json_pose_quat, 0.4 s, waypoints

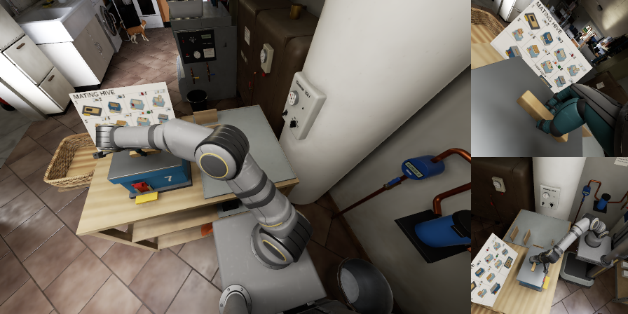R 468 391 195, 1 -2 -100, 100 -2 1, 15, tips 13 23 104, 18 50 106, 4 51 105. Base. Camera 10 143 695, 56 -14 -82, -24 -97 0
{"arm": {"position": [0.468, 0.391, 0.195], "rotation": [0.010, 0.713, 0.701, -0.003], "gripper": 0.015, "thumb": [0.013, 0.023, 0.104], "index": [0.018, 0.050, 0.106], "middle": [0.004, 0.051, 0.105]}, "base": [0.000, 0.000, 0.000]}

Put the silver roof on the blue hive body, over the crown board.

{"arm": {"position": [0.467, 0.391, 0.190], "rotation": [0.005, 0.714, 0.700, 0.001], "gripper": 0.001, "thumb": [0.013, 0.025, 0.104], "index": [0.018, 0.049, 0.105]}}
